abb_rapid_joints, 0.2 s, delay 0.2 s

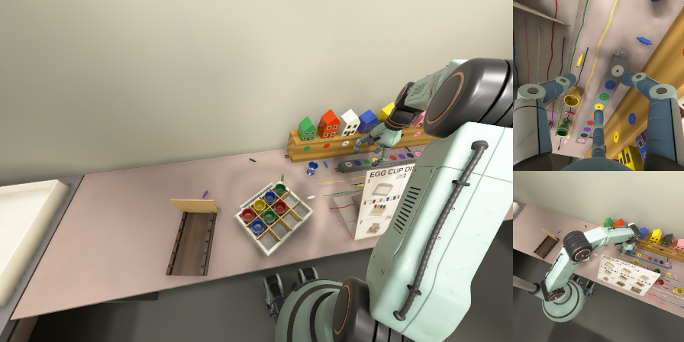R joints 39 32 82 6 59 -32, 427 -350 157, -1 0 -100, 99 -17 -1, 76, tips 0 -46 147, 40 23 147, -40 23 146. Torso joints 246. Base. Camera 47 196 685, 59 -11 -80, -18 -98 0
MoveAbsJ [38.8,31.7,82.4,6.5,59.3,-31.9], vmax, fine, tool0;
g_MoveTo 75.8;
Set_thumb [0.0,-45.7,146.8];
Set_index [39.6,22.8,146.6];
Set_middle [-40.1,23.4,146.4];
Set_torso [245.6];
Set_base [0.0,0.0,0.0];

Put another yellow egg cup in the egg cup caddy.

MoveAbsJ [46.2,39.1,76.5,7.4,58.4,-34.9], vmax, fine, tool0;
g_MoveTo 76.0;
Set_index [40.2,23.1,146.6];
Set_middle [-40.7,23.7,146.4];
Set_base [0.1,-0.1,0.0];
